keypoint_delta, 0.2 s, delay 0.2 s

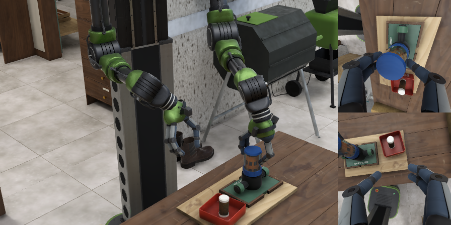R 28 838 1441, 30 89 -34, -75 0 -66, 58, tips 0 -38 146, 12 36 147, -12 37 147. L 244 899 1480, -16 97 20, 65 25 -72, 49, tips 0 32 144, 12 -33 146, -12 -35 147. Base. Camera 1844, -2 44 90, 100 4 0

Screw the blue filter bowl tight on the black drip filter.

R500500500503500503497500497t500500500i500501500m500500500 L493501494497500492530498524t500502500i500497500m500497500 B500500500
